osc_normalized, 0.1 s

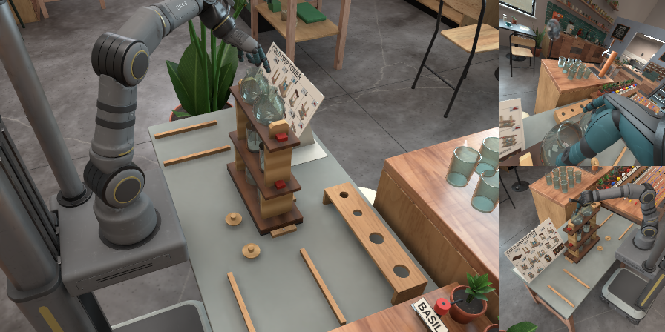R 473 219 456, 29 18 -94, 49 -87 -1, 54, tips 13 -6 104, 13 86 105, 5 37 63. Base. Camera 116 -734 1011, 24 70 -67, 94 -35 -3

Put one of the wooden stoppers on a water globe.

[-0.069, 0.013, 0.006, -0.010, 0.001, 0.007, 0.09, 0.000, 0.015, 0.001, 0.001, -0.021, 0.001, 0.000, 0.000, 0.000, 0.000, 0.000, 0.000]
